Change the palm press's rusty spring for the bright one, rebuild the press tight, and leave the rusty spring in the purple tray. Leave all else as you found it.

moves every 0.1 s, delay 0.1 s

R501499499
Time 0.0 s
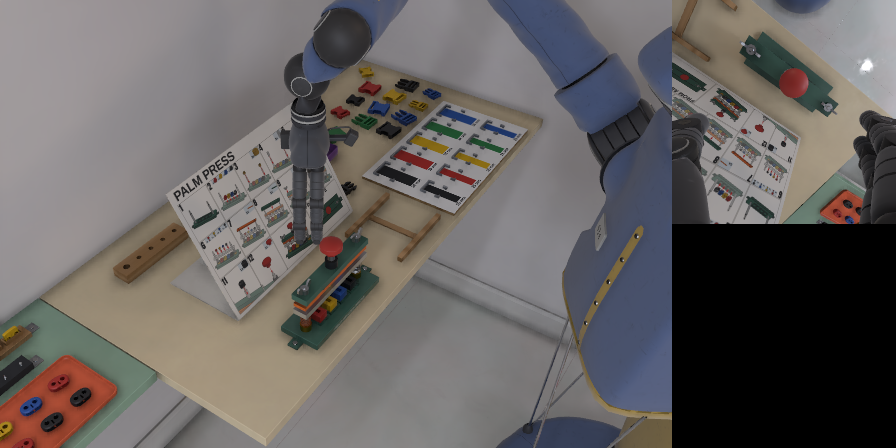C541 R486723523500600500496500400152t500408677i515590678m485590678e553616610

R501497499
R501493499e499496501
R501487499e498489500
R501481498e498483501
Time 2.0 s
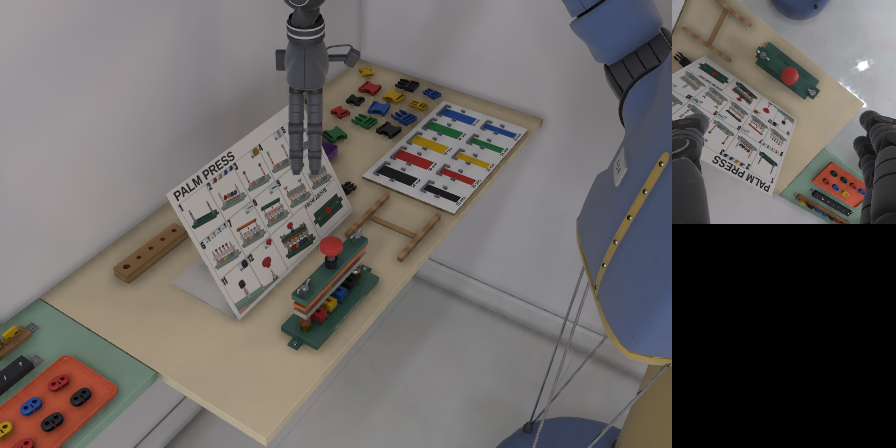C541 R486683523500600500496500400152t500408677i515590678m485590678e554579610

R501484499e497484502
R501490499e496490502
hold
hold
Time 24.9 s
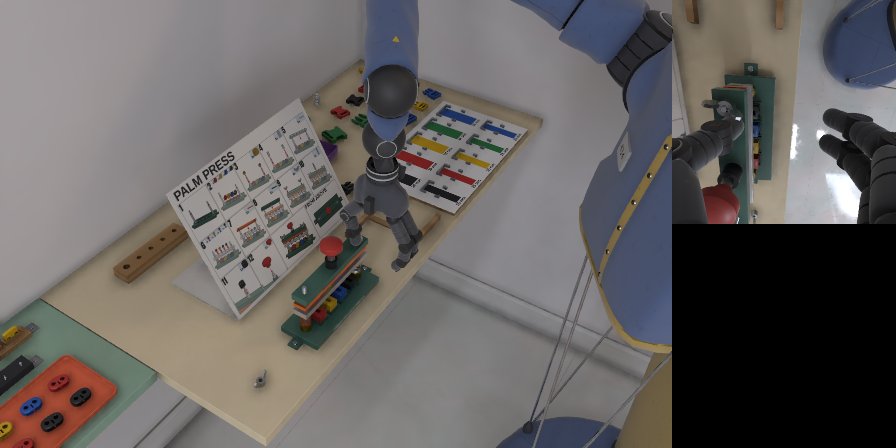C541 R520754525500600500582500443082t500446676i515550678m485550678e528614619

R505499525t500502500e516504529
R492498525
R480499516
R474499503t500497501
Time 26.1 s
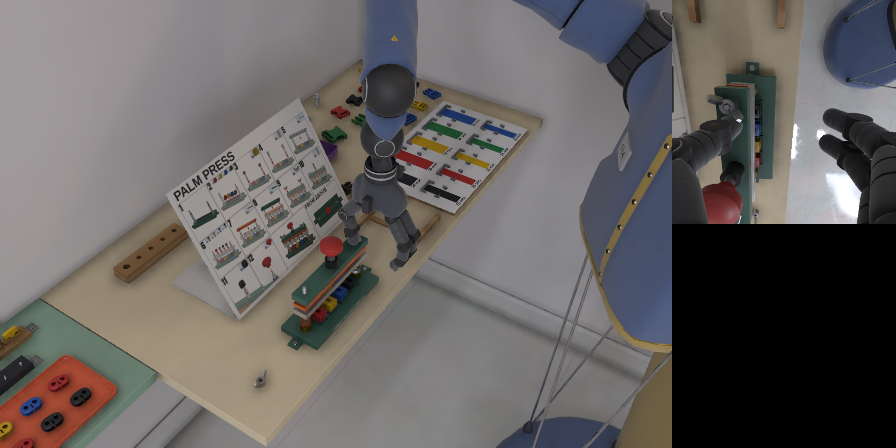C541 R518754525500600501582500442084t500444677i515550678m485550678e528614619

R509499526t500503499e517501527
R496499526
R483499518
R475499507
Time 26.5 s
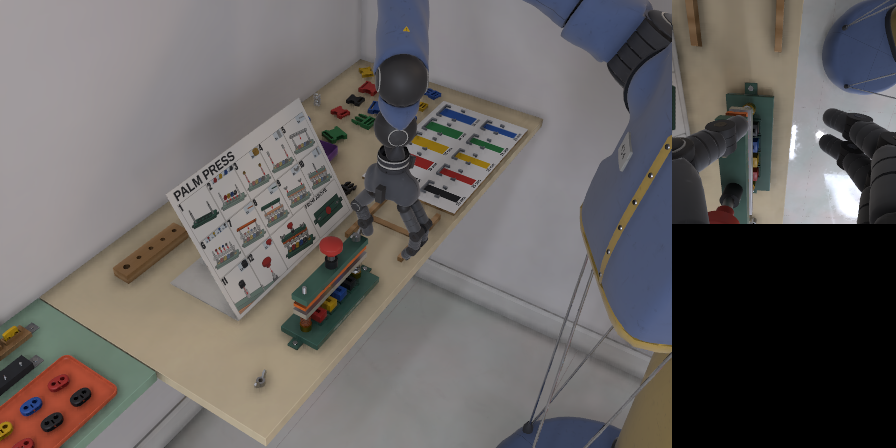C541 R523754534500600500582500443077t500451676i515550678m485550678e534615628

R475499493t500496500
R481498481t500496501
R492498474t500496501e487497479
R505498474
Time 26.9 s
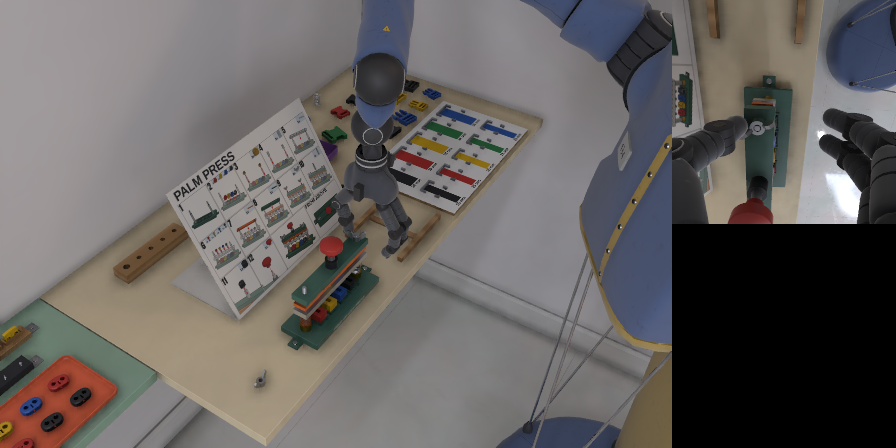C541 R514754533501600500582500442079t500448676i515550678m485550678e532616626

R518498480
R526499490t500502500
R526499503t500503500
R523499514t500504500
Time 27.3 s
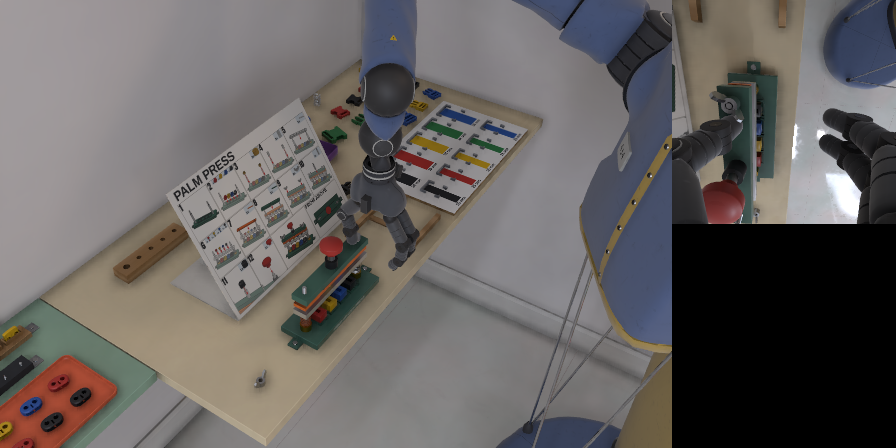C541 R519754525500600501582501442084t500444677i515550678m485550678e528614619

R513499524t500504500e515501526
R500499527t500502500e517502527
R486499521e513503522
R477499511t500498500e506504511
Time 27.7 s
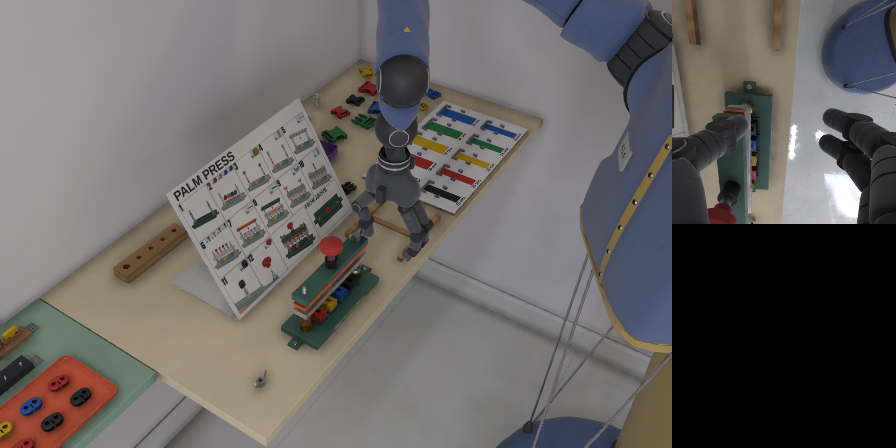C541 R524753533500600500582500443077t500451677i515550678m485550678e533614627

R474499497t500496500e497502497
R478499484
R488498476t500496500
R501498473t500497500
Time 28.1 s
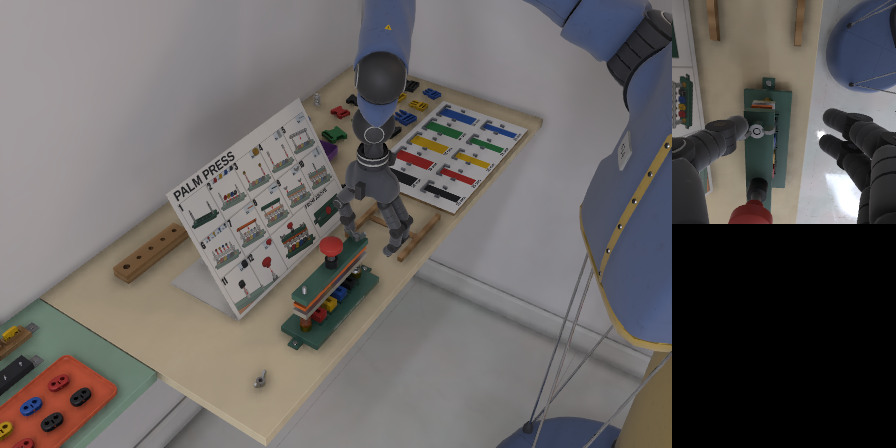C541 R514754534501600500582500442079t500449677i515550678m485550678e533615626

R515498478
R524498486t500501500
R526498499t500503500e503499504
R525499511t500505500e509498514
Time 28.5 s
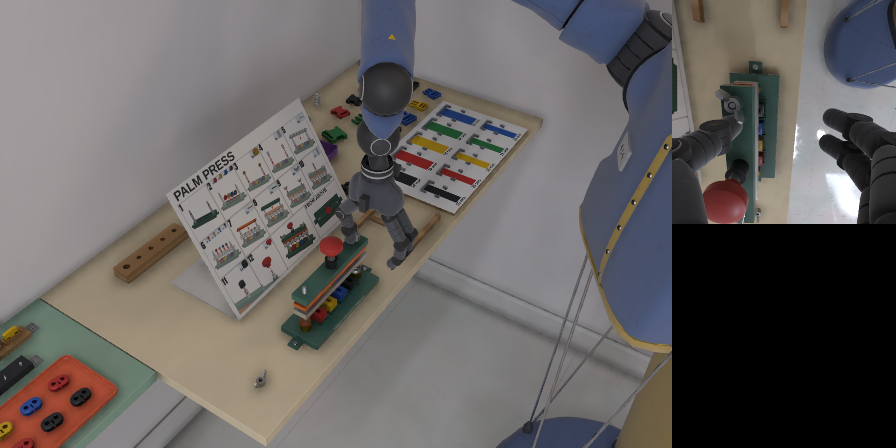C541 R518753525500600501582500442084t500444677i515550678m485550678e528615619

R517500522
R504499527t500503500
R489499523
R479499515
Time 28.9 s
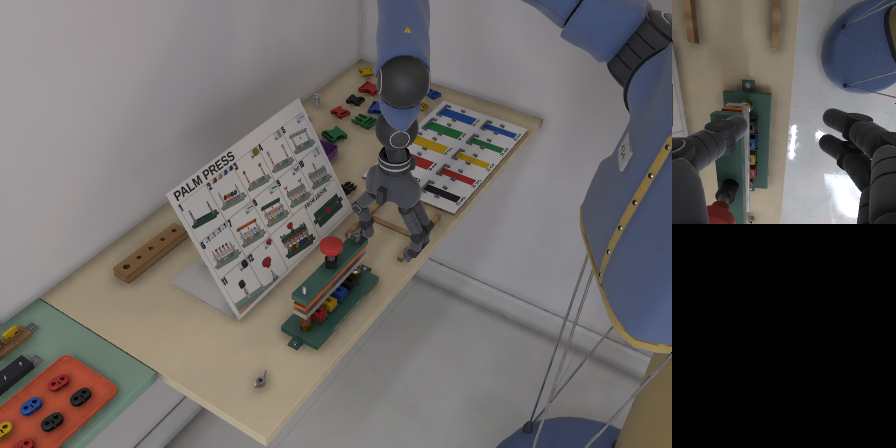C541 R525753531500600500582500443078t500450677i515550678m485550678e533614627

R474499501t500497500
R476498488t500496500e492500489
R486498478t500496500e488498480
R496498474t500496500e487499479
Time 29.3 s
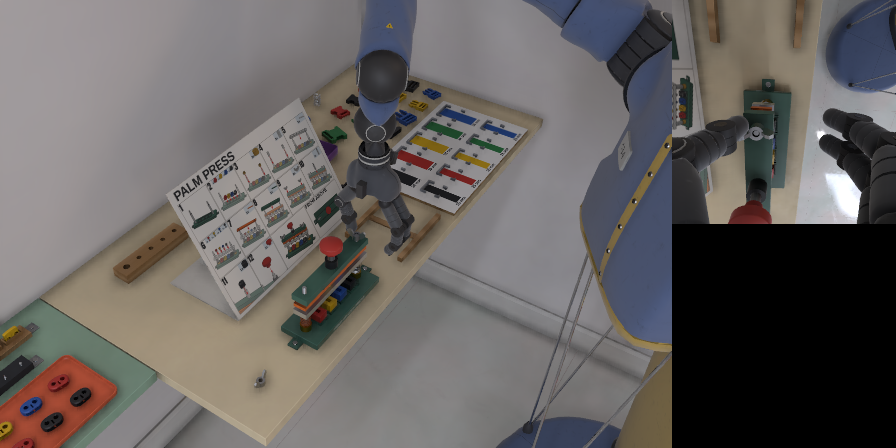C541 R514753535501600500582500442078t500450677i515550678m485550678e533615627

R506499479e491500486
R511499487
R509499494t500502500
Rt500503500
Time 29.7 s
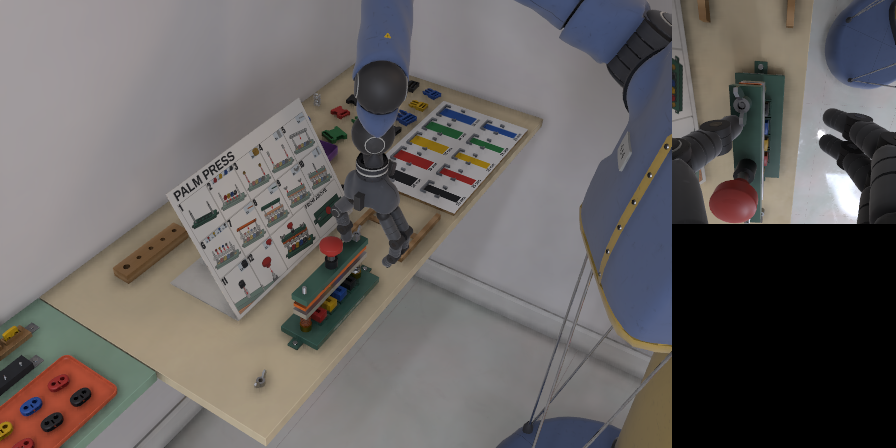C541 R515753526500600501582500442083t500445676i515550678m485550678e529614620

hold
hold
R494499509500493500500t500503500i500497500m500497500
R487500520500486500500t500510492i500488488m500488488
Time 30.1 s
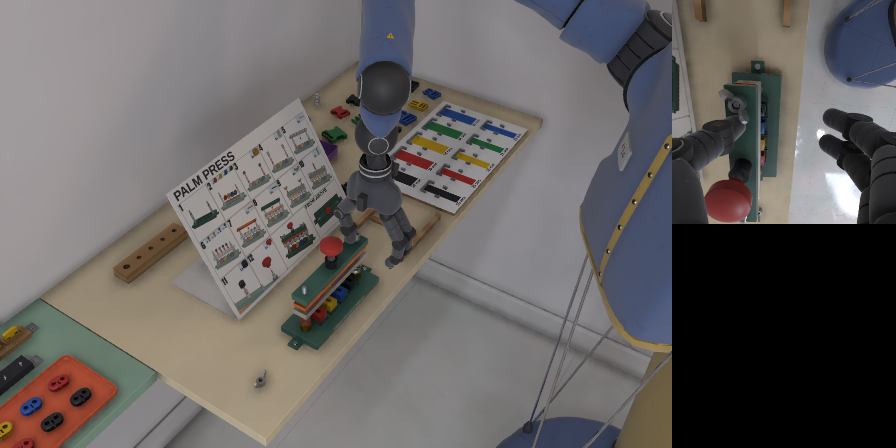C541 R516753526500600500582500442080t500447677i515550678m485550678e529614619

R485501524500483500500t500512488i500488487
R487502521500482500500t500512485i500488484m500487484
R490502515500482500500t500511489i500489491m500489491e507501512
R493503508500483501500i500489495m500489495e504500507
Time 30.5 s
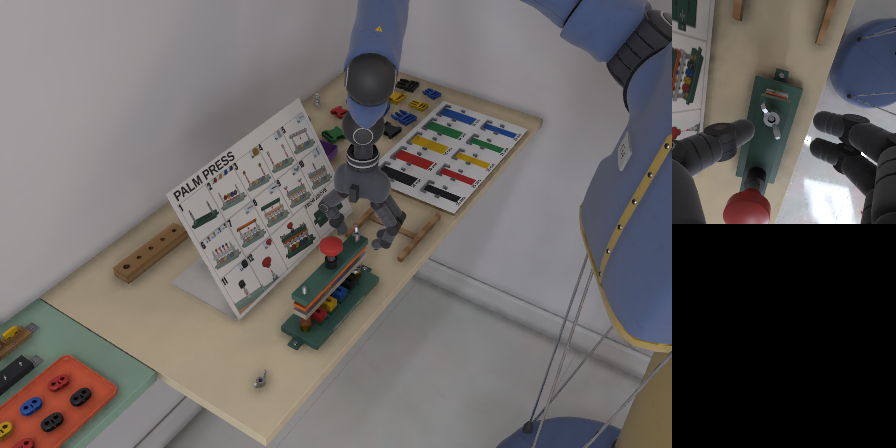C541 R510754535500600500593500464054t500460665i515536665m485537665e533615627

R497505503500483501500t500505497i500490499m500491499e501502503
R500506500500483500500t500503499i500495500
R501505499500483500500t500504500i500497500
R501505500500484501500t500506501
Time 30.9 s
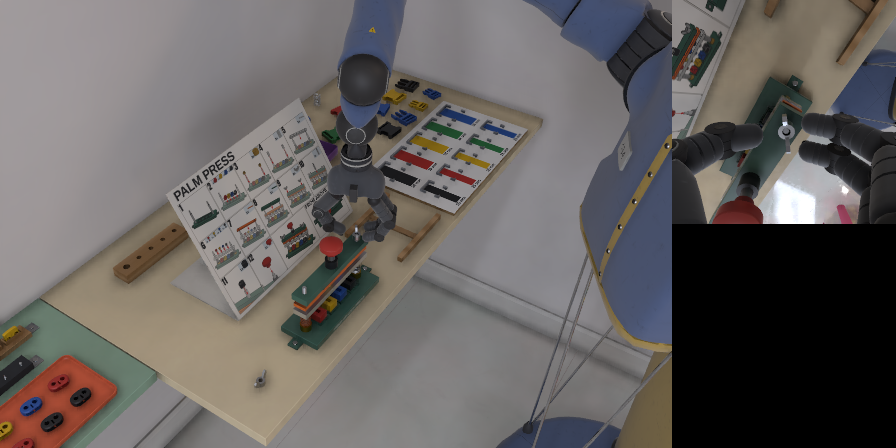C541 R507757538500600500599500489034t500469658i515525660m485525660e534615628

R501505500500490501500t500504500
R502504499t500505498i500497498m500497498
Rt500500499i500499499m500499499
Rt500502499i500497499m500497499
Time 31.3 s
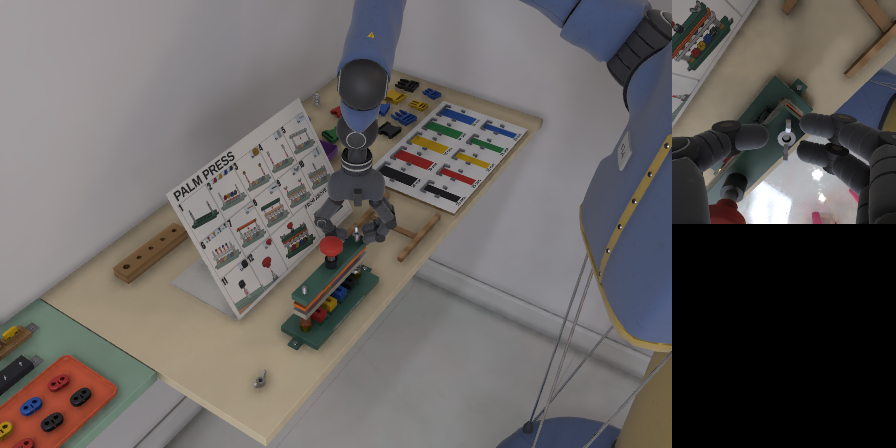C541 R507759538500600500600500504028t500474659i515524660m485524660e533617628

Rt500500501i500501501m500501501
hold
Rt500503501i500497501m500497501
Rt500505500m500495500
Rt500505500i500495500m500495500
Rt500504500i500495500m500495500
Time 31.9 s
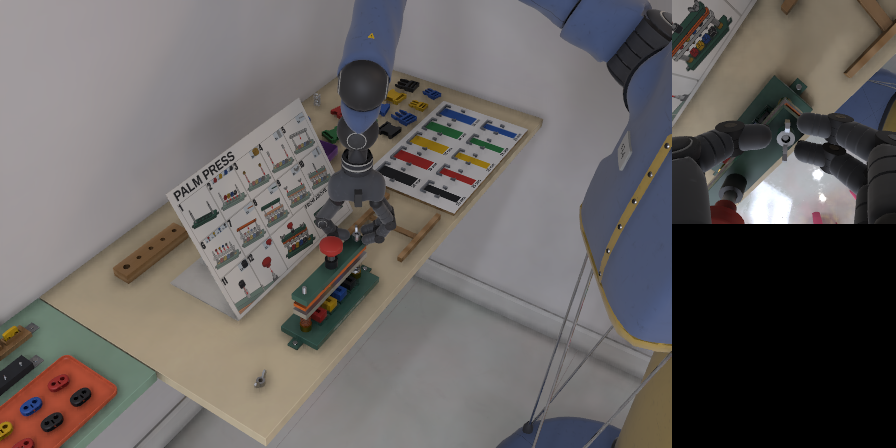C541 R508759538500600500600500504020t500478658i515520660m485520660e533617628

Rt500503500i500495500m500495500
Rt500503500i500495500m500495500
Rt500503500i500495500m500495500
Rt500501500i500495500m500495500
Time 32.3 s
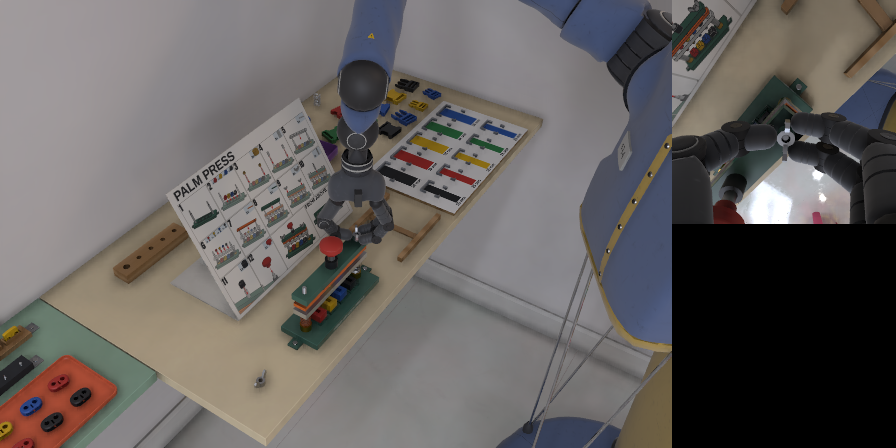C541 R508759538500600500600500504010t500482659i515515660m485514660e533617628

Ri500500499m500499500
Rt500502499i500499499m500499499
Rt500503498
Rt500504498i500497499m500497498
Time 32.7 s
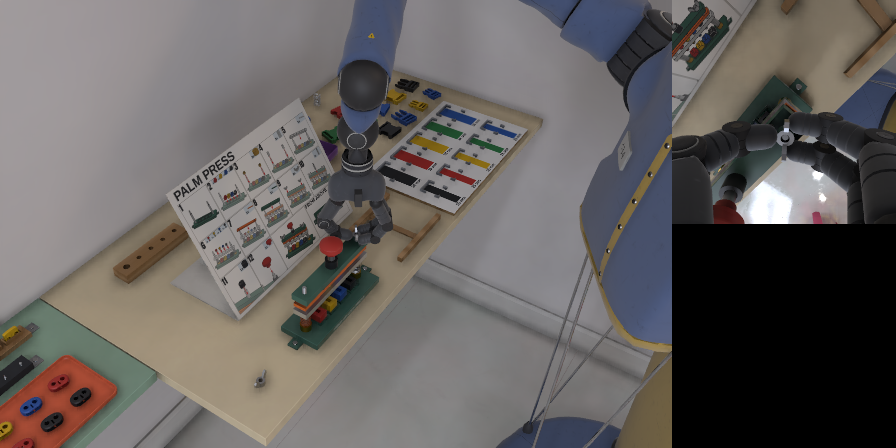C541 R508759538500600500600500504008t500482659i515513660m485513660e533617628

hold
hold
R501496499
R501493499
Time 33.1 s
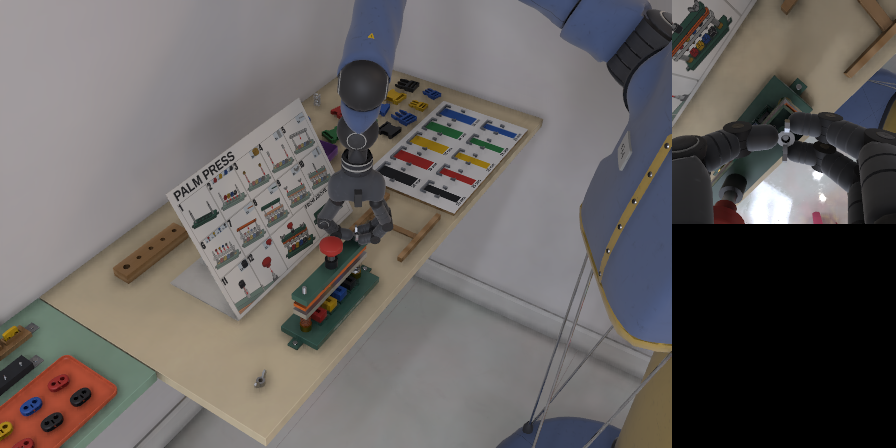C541 R508759538500600500600500504007t500483658i515513660m485513660e533617628

R501491499
R501489499
R501487499
R500485498e505491500
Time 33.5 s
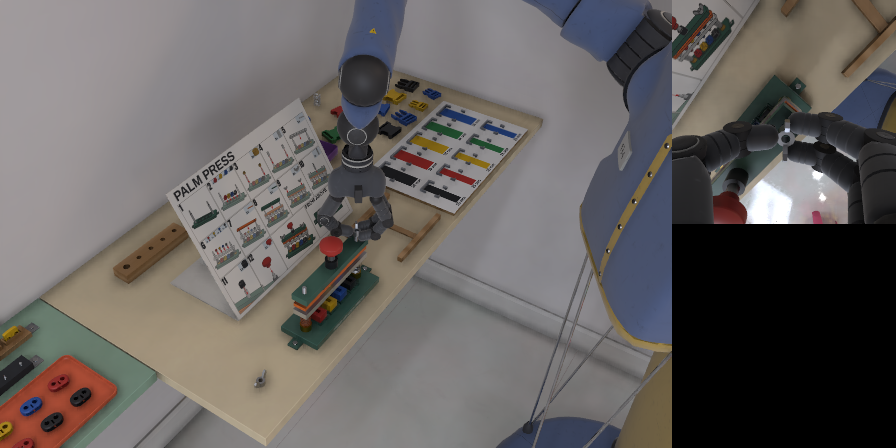C541 R508756538500600500600500504007t500483658i515513660m485513660e534615629

R496483496e504489498
R490479493
R482472489500503500500
R475468484501506499500
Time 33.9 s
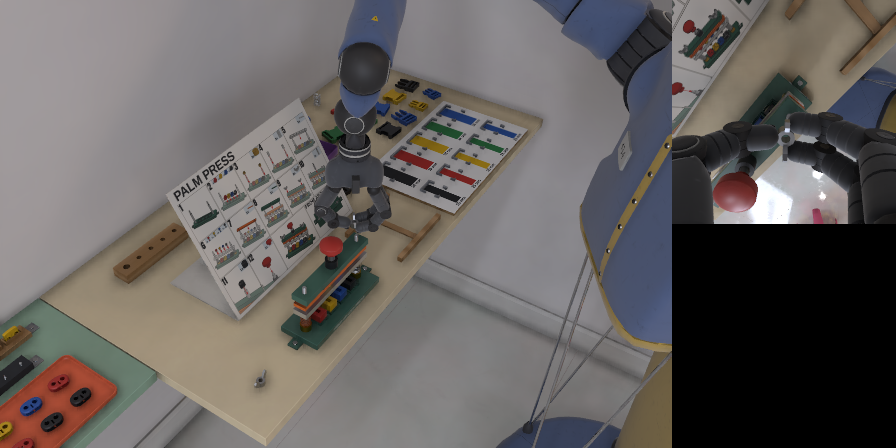C541 R505749537500600500600500504007t500483658i515513660m485513660e536610627

R467470480501508500500e494486479
R461475476500509500500e490490475
R459487474500510500500e484499471
R458499472500511500500e479507467
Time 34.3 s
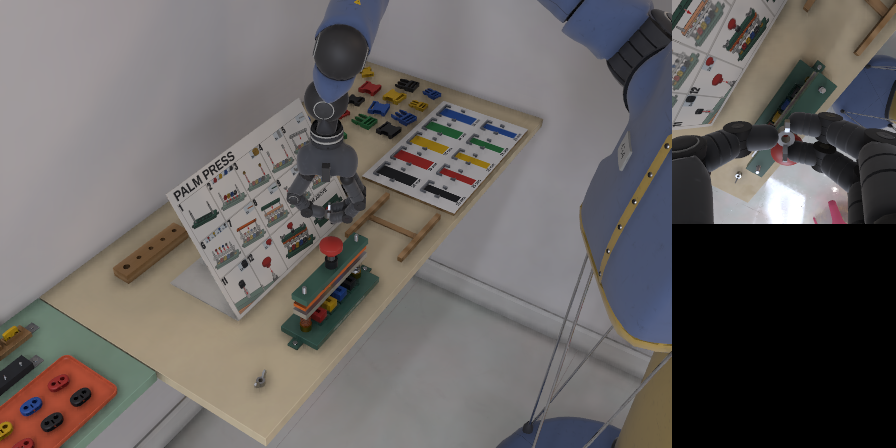C541 R494738530500600500600500495007t500483658i515513660m485513660e533604619

R459510471500511501500
R461517470500511501500
R465525470500511501500
R469530471500511501500
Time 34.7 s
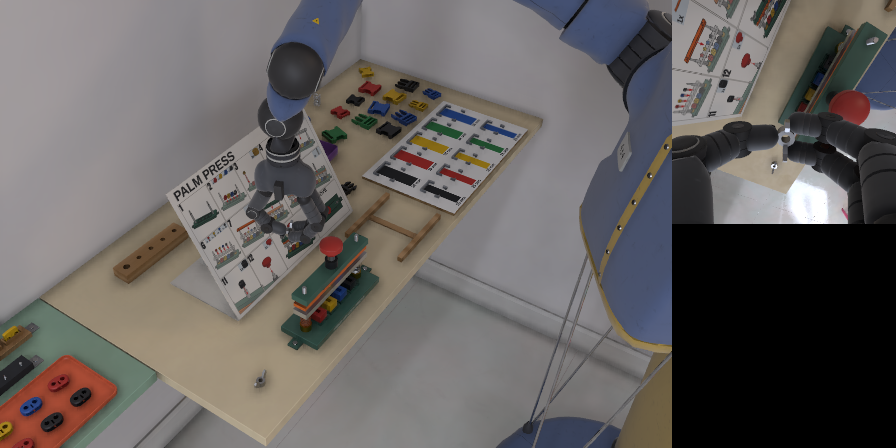C541 R473741517501600500597499477007t500483658i515513660m485513660e523609603

R474535472500510502500
R478539473500509502500e479532468
R482542473500507502500e481532468
R486543474500505501500
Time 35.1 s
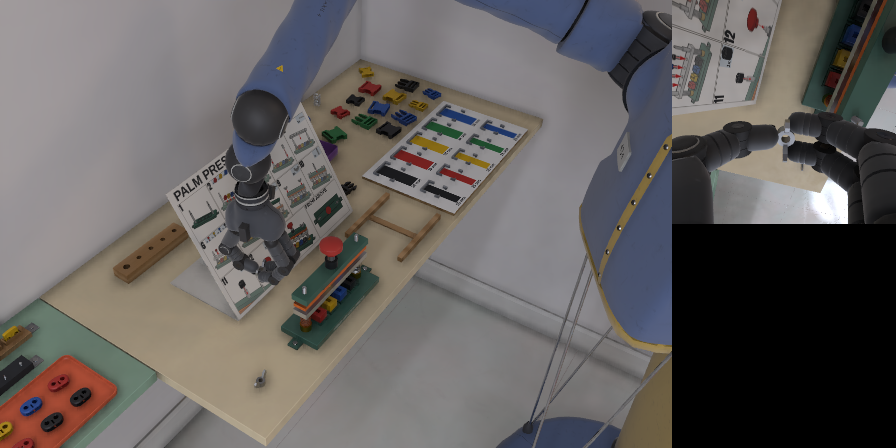C541 R461756505501600500593499462007t500483658i515513660m485513660e513621589

R493546476
R497547479500501502500
R501543484
R503536489e493527487
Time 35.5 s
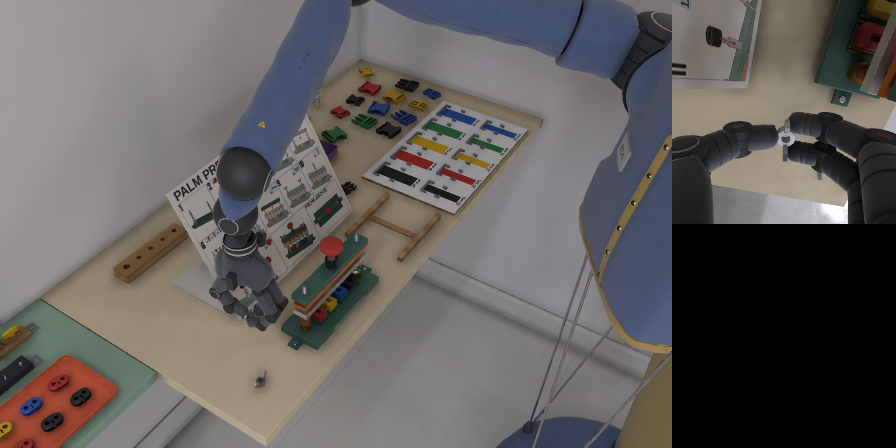C541 R457773496502600500591499458007t500483658i515513660m485513660e507636577

R504526495e496518493
R502517498
R502511499
R502508499m500498500
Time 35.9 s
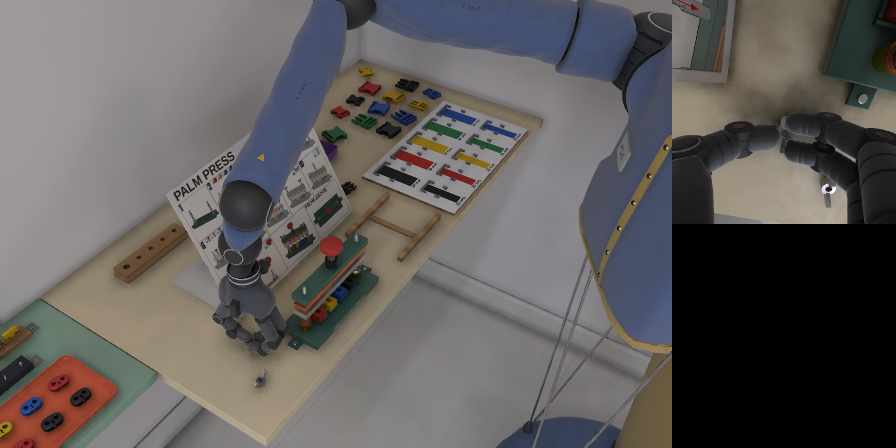C541 R457788492500600500591500458003t500486657i515511659m485511659e505644573

hold
R501505500
Ri500498499
hold
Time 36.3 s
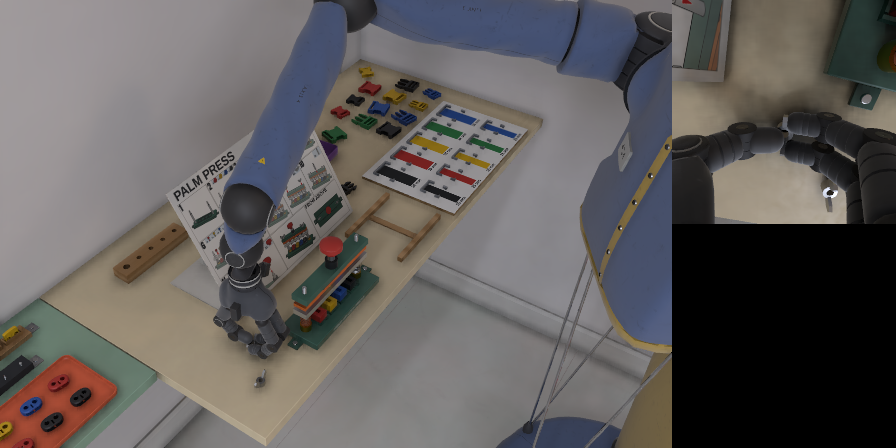C541 R457789492500600500591500458000t500488653i515512660m485511660e505645573

R501499499
hold
hold
hold
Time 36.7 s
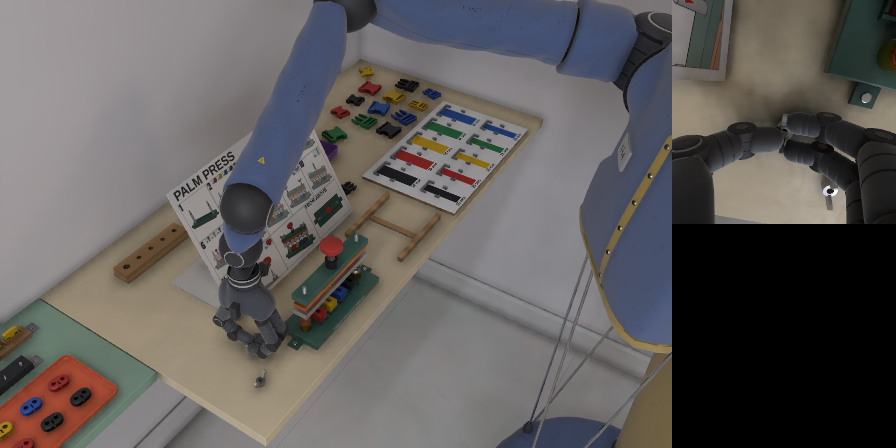C541 R457788492500600500591500458000t500488654i515511659m485510660e505645573

R501499499
hold
Rt500499502
hold
